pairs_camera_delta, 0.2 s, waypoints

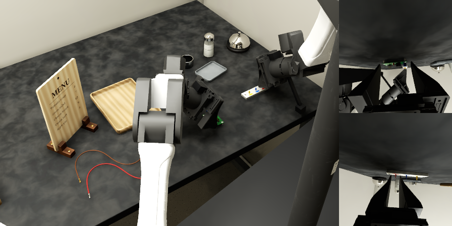R 293 -91 1376, -40 -1 92, -85 39 -36, 20. L 108 14 1278, 71 19 68, -46 -60 65, 75. Camera 903, -4 -73 -68

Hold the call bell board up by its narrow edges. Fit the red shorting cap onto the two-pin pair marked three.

R: position x=+0 y=+1 z=+0 rotation rx=-0.1 ry=+0.0 rz=+0.0 | L: position x=+0 y=+0 z=+0
